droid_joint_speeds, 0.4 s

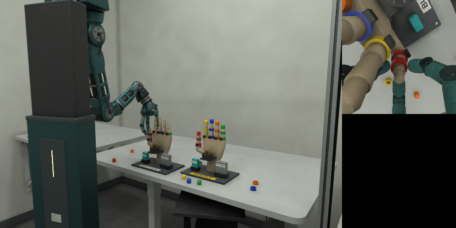R joints 12 4 115 -38 -101 -123, 384 -136 162, -1 0 -100, -12 99 0, 25, tips 0 -23 152, 20 12 152, -13 8 149. Torso joints 740. Base. Camera -947 -744 459, 93 34 -14, 34 -94 0

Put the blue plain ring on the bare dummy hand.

[0.00, 0.00, 0.00, 0.00, 0.00, 0.00, 0.79, 0.000, 0.000, 0.000, 0.000, 0.000, 0.000, -0.015, 0.007, 0.007, 0.000, 0.000, 0.000, 0.000]
